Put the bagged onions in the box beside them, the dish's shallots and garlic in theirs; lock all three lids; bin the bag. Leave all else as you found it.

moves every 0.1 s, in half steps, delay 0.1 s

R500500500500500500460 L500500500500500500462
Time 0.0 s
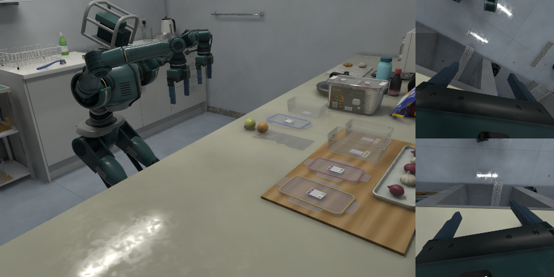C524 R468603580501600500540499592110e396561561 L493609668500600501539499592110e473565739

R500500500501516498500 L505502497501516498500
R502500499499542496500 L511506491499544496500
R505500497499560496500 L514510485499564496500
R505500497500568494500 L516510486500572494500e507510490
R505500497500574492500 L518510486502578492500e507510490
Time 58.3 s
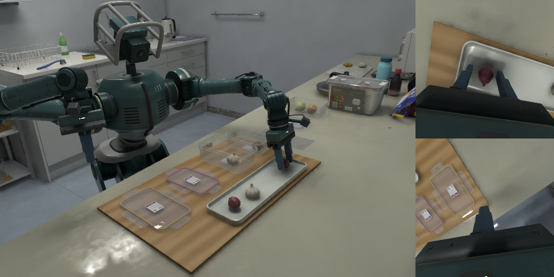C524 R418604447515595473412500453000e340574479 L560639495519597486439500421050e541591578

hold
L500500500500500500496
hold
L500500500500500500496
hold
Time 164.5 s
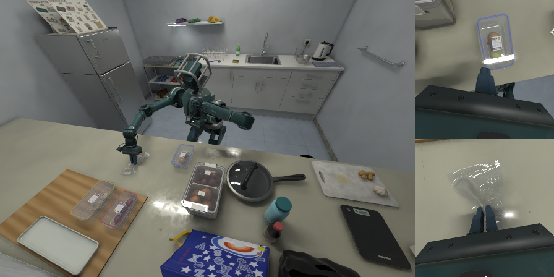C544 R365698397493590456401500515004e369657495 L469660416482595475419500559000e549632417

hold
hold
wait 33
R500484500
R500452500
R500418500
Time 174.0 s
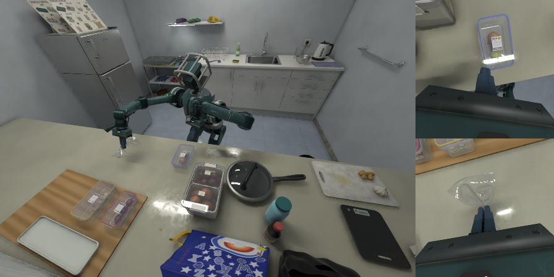C544 R351669414483589459407499537002e359643511 L469660416482595475419500559000e549632417

R442492595500534500500
R442490595502534501500
R447490597503534500500
R450492599500534500500
R454494600500534500500
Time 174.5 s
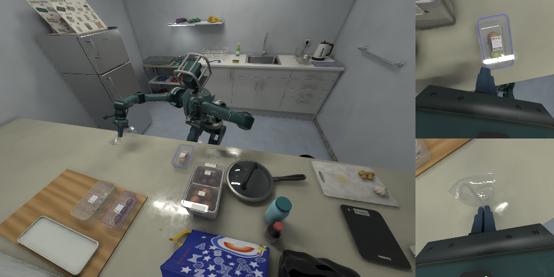C544 R336667440471589466424499564002e350643532 L469660416482595475419500559000e549632417

R457494603500534500500
R466492605500532500500
R472492607500532500500
R476494608502532501500
R482496608502530501500
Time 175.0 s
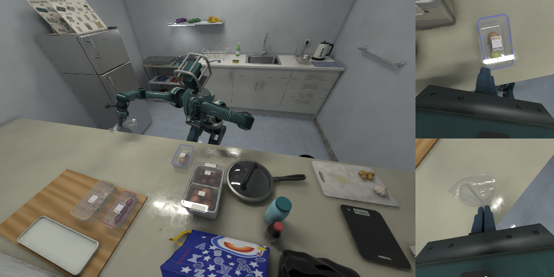C544 R327665466462589474444500583002e347644549 L469660416482595475419500559000e549632417

R489498609500528500500
R493498610501528498500
R500498611501526498500
R506498610500526500500
R509498610500524500500
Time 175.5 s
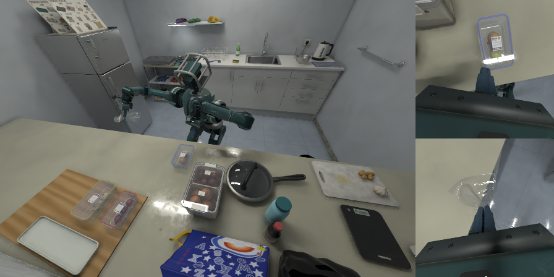C544 R324664495456589486468500595002e349648571 L469660416482595475419500559000e549632417

R512500610501524498500
R513500608501524498500
R513500605502524501500
R511500580502518501500
R506500555500512500500
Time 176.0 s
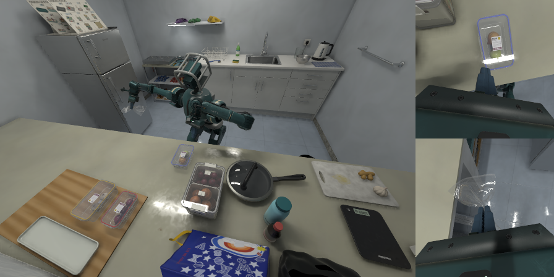C544 R328664527453588496492500600002e359655594 L469660416482595475419500559000e549632417

R505500541501510498500
R505500541501508498500e521500528 Le502500501
R505500541500508500500
R507500563500514500500
R512498591500520500500e563498564
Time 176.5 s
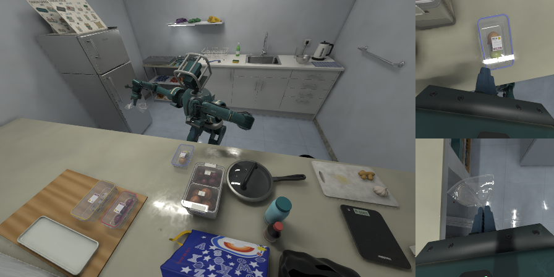C544 R329664539454589501501500600002e366656603 L469660416482595475419500559000e549632417

R513500608500524500500e586488578
R513500611500524500500e600472574
R515500609500524500500e610466568
R516500608500524500500e620456557
R512498597500522500500e614450542
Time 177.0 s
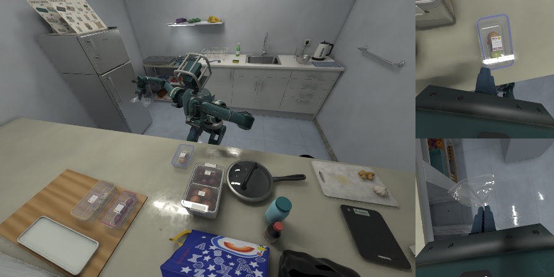C544 R333665568455589510522500597002e394648622 L469660416482595475419500559000e549632417

R511498580502518501500e590460524
R507500551502510501500
R503500521500504500500
hold
hold
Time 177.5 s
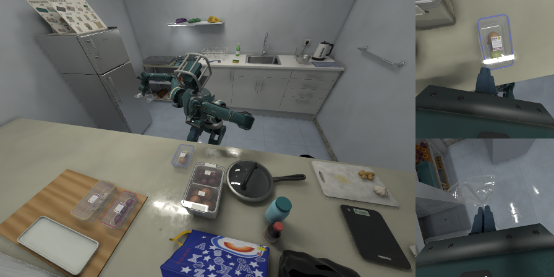C544 R335664582456588515533500595002e406643625 L469660416482595475419500559000e549632417

hold
B498501502
B492504508
B484509515
B476513522
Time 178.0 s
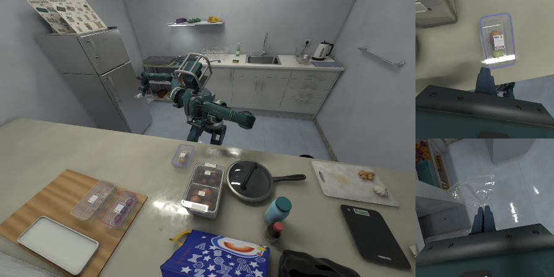C544 R336664581456588515531500595002e406643625 L473660417483595475418500558000e551632418

B468516529
R500500500 B462519536
B456522541
B450524546
B445526550
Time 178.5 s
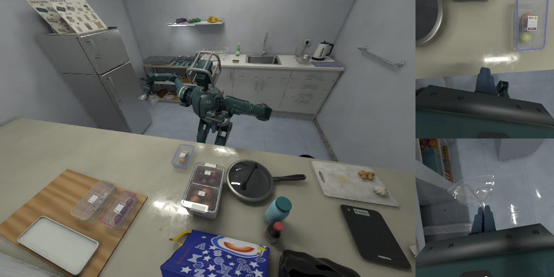C544 R349664573454588509519500598002e413643626 L506660428486595473412500547000e581632437

B442528553
B439529556
B437530558
B436530559
B436530559
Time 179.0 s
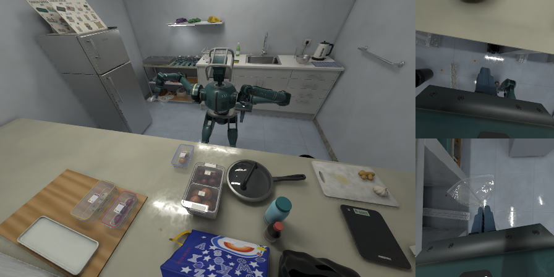C544 R376664563453588498496500600002e427643629 L562660458492595470403500526000e636632488

B437529558
B439529557
B442528554
B446526550
B451524546
